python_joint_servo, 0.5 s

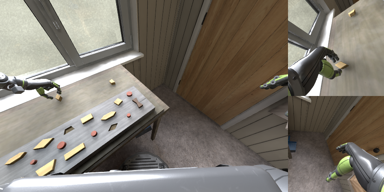R joints 114 113 -75 126 -89 91 -159, 278 -470 251, 1 0 -100, 99 -16 1, 96, tips 15 -12 123, 21 106 124, 4 106 125, -13 107 122, -28 104 102. L joints 101 75 -118 66 130 -50 -55, 497 534 57, 0 0 -100, -87 48 0, 31, tips 15 -23 125, 24 -69 125, 6 -70 125, -10 -40 65, -22 -39 59. Torso joints 332. Base. Head -2 51. Camera 96 -3 515, 63 -3 -78, -4 -100 0
right.servo_j([1.991, 1.975, -1.308, 2.204, -1.561, 1.583, -2.770])
right.gripper.move(0.096)
right.move_thumb(0.015, -0.012, 0.123)
right.move_index(0.021, 0.106, 0.124)
right.move_middle(0.004, 0.106, 0.125)
right.move_ring(-0.013, 0.107, 0.122)
right.move_little(-0.028, 0.104, 0.102)
left.servo_j([1.766, 1.315, -2.053, 1.149, 2.271, -0.874, -0.957])
left.gripper.move(0.031)
left.move_thumb(0.015, -0.023, 0.125)
left.move_index(0.024, -0.069, 0.125)
left.move_middle(0.006, -0.070, 0.125)
left.move_ring(-0.010, -0.040, 0.065)
left.move_little(-0.022, -0.039, 0.059)
torso.move(0.332)
base.move(0.000, 0.000, 0.000)
head.move(-0.041, 0.893)

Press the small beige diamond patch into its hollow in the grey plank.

left.servo_j([1.693, 1.295, -2.038, 1.121, 2.323, -0.840, -1.016])
left.gripper.move(0.009)
left.move_thumb(0.015, -0.030, 0.123)
left.move_index(0.024, -0.063, 0.125)
left.move_middle(0.006, -0.062, 0.125)
left.move_little(-0.021, -0.039, 0.059)
